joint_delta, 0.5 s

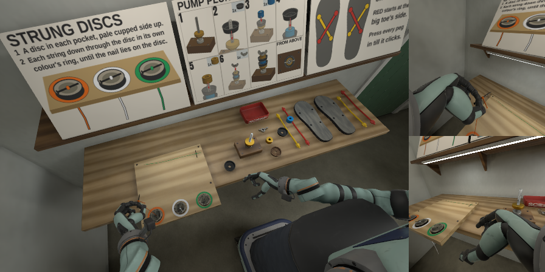R joints 14 7 -59 100 7 -50 99, 319 160 63, -5 76 -65, 100 7 0, 39, tips 13 4 105, 12 75 105, 5 37 62. L joints -54 72 32 121 34 -27 127, 338 532 231, 67 -38 -64, -50 -87 0, 0, tips 15 -33 90, 16 -43 92, 6 -37 54. Torso joints 323. Base. Camera 142 363 802, 53 -12 -84, -30 -95 -4

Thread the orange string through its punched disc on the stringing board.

R500500500500500500500501t500500500i501500500m500499500 L512492484497490500497500t500497499i501504497m500500500 B500500500
